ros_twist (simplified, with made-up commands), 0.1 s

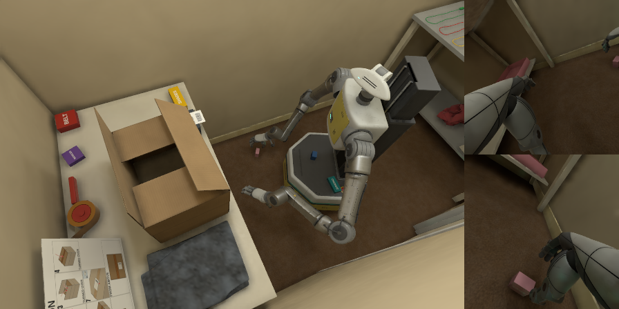R 480 -195 122, 0 0 -100, 99 -15 0, 67, tips 12 9 134, 25 93 136, 6 93 135, -11 93 131. L 507 327 370, 0 0 -100, -87 50 0, 104, tips 6 39 114, 25 -142 112, 6 -142 112, -11 -143 108. Base. Camera 670 888 1886, 0 -49 -87, -100 -5 2

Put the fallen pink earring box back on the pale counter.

right_twist: {linear: {x: -0.006, y: 0.015, z: -0.127}, angular: {x: 0.00, y: 0.00, z: 0.00}}
right_gripper: {position: 0.067}
right_thumb: {thumb_x: 0.000, thumb_y: 0.000, thumb_z: 0.000}
right_index: {index_x: 0.000, index_y: 0.000, index_z: 0.000}
right_middle: {middle_x: 0.000, middle_y: 0.000, middle_z: 0.000}
right_ring: {ring_x: 0.000, ring_y: 0.000, ring_z: 0.000}
left_twist: {linear: {x: 0.000, y: 0.000, z: 0.000}, angular: {x: 0.00, y: 0.00, z: 0.00}}
left_gripper: {position: 0.104}
left_thumb: {thumb_x: 0.000, thumb_y: 0.000, thumb_z: 0.000}
left_index: {index_x: 0.000, index_y: 0.000, index_z: 0.000}
left_middle: {middle_x: 0.000, middle_y: 0.000, middle_z: 0.000}
left_ring: {ring_x: 0.000, ring_y: 0.000, ring_z: 0.000}
cmd_vel: {linear: {x: 0.000, y: 0.000}, angular: {z: 0.00}}
